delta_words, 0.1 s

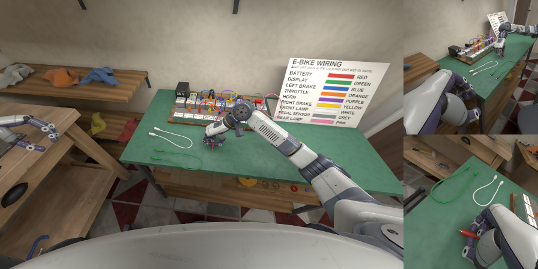R 51 536 351, -2 99 -16, -99 0 12, 1, tips 18 34 106, 18 57 107, 6 44 74, -10 40 66, -22 39 59. L -495 355 241, 50 84 -22, -61 15 -78, 24, tips 15 -28 124, 21 -66 125, 4 -66 125, -12 -67 122, -27 -69 109. Base. Camera 538, 0 79 61, 100 0 0

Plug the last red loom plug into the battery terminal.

R right 0 close 1t502518489i504482488m500500498r500500498l501500498 L close 1t500500500i500500499m500501500r500500500l500500500 B500500500
